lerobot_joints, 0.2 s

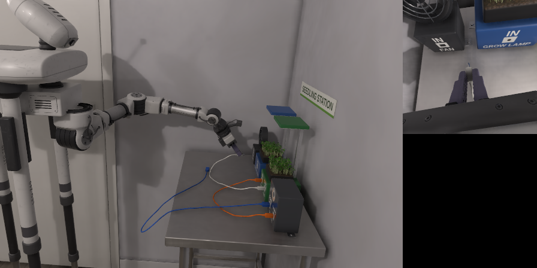R joints -68 99 98 81 -86 -48 -24, 900 293 68, 61 7 -79, 11 -99 0, 12. Torso joints 608. Camera 657 -1081 612, 4 95 -32, 100 -2 5
{"j1.pos": -67.7, "j2.pos": 99.2, "j3.pos": 98.4, "j4.pos": 80.6, "j5.pos": -86.0, "j6.pos": -48.1, "j7.pos": -24.1, "grip.pos": 11, "t1.pos": 607.7}

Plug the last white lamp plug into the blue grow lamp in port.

{"j1.pos": -67.5, "j2.pos": 97.6, "j3.pos": 96.5, "j4.pos": 79.1, "j5.pos": -90.5, "j6.pos": -48.3, "j7.pos": -13.5, "grip.pos": 0, "t1.pos": 607.7}
